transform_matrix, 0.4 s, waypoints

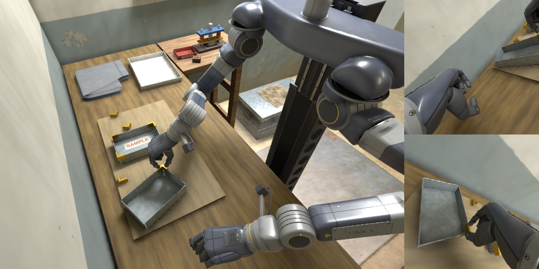R 496 -67 83, 3 2 -100, 95 -31 3, 6, tips 15 32 124, 16 61 126, 7 44 74, -10 40 65, -22 39 59. L 504 268 129, 31 -15 -94, -85 40 -34, 14, tips 18 -26 106, 17 -68 108, 6 -44 74, -10 -40 66, -21 -39 59. Base. Camera 609 437 761, -33 -61 -72, -88 48 0
right matrix: 0.308 0.951 0.032 0.496 0.951 -0.309 0.015 -0.067 0.024 0.025 -0.999 0.083; gripper: 0.006; thumb: 0.015 0.032 0.124; index: 0.016 0.061 0.126; middle: 0.007 0.044 0.074; ring: -0.010 0.040 0.065; little: -0.022 0.039 0.059
left matrix: -0.423 -0.851 0.310 0.504 -0.906 0.397 -0.147 0.268 0.002 -0.343 -0.939 0.129; gripper: 0.014; thumb: 0.018 -0.026 0.106; index: 0.017 -0.068 0.108; middle: 0.006 -0.044 0.074; ring: -0.010 -0.040 0.066; little: -0.021 -0.039 0.059
base: 0.000 0.000 0.000

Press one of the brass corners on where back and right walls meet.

right matrix: 0.417 0.909 0.001 0.498 0.909 -0.417 0.000 -0.068 0.000 0.001 -1.000 0.076; index: 0.016 0.060 0.126; middle: 0.007 0.044 0.073; little: -0.021 0.039 0.059
left gripper: 0.015; thumb: 0.017 -0.027 0.106; index: 0.018 -0.067 0.108; little: -0.021 -0.039 0.060
base: 0.000 0.000 0.001
